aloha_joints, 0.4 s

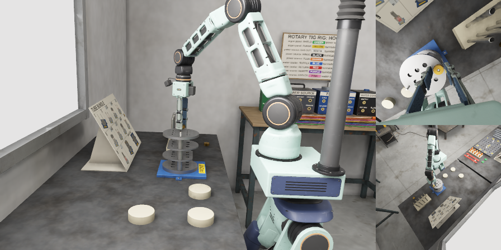R joints 31 22 -18 104 9 55 -34, 362 -334 1041, 1 0 -100, -32 -95 0, 39. Torso joints 397. Base. Camera 326 1034 1360, 1 -97 -23, -100 -2 4
[0.534, 0.392, -0.317, 1.809, 0.150, 0.960, -0.588, 0.28, 0.397, 0.000, 0.000, 0.000]

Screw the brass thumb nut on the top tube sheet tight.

[0.668, 0.376, -0.148, 1.813, 0.067, 0.949, -1.371, 0.28, 0.397, 0.000, 0.000, 0.000]
